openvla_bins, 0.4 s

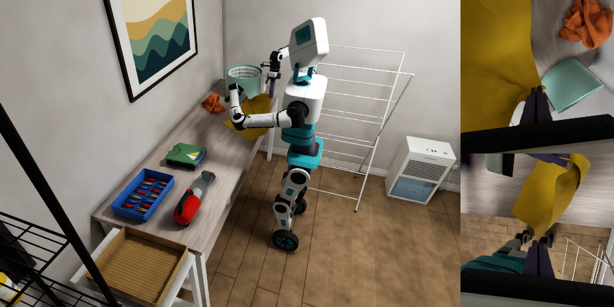R 278 -392 1868, -7 89 46, 39 -40 83, 2. L 88 -402 1990, 26 4 97, -74 -63 23, 2. Base. Camera 1111, 0 -78 -62

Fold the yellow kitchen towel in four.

129 126 130 128 128 128 0 141 139 141 127 127 130 66 128 128 128
